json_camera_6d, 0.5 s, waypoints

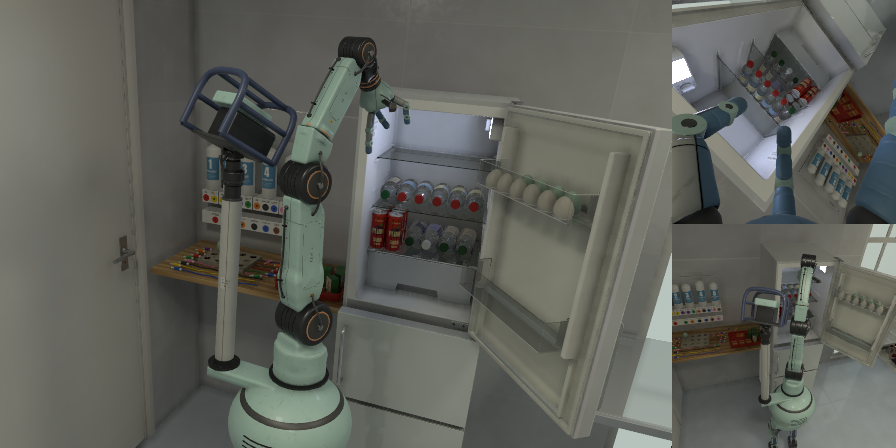R 148 -280 1417, 38 59 71, -93 24 30, 101, tips 0 -54 146, 97 56 127, -7 4 146. Base. Camera 925, 7 -95 -31
{"arm": {"position": [0.148, -0.280, 1.417], "rotation": [-0.005, 0.771, -0.637, -0.925, 0.238, 0.295], "gripper": 0.101, "thumb": [0.000, -0.054, 0.146], "index": [0.097, 0.056, 0.127], "middle": [-0.007, 0.004, 0.146]}, "base": [0.000, 0.000, 0.000]}

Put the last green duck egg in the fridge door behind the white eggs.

{"arm": {"position": [0.150, -0.279, 1.416], "rotation": [-0.005, 0.772, -0.636, -0.926, 0.236, 0.294], "gripper": 0.101, "thumb": [0.000, -0.054, 0.146], "index": [0.098, 0.056, 0.126], "middle": [-0.007, 0.004, 0.146]}, "base": [-0.023, 0.025, 0.114]}
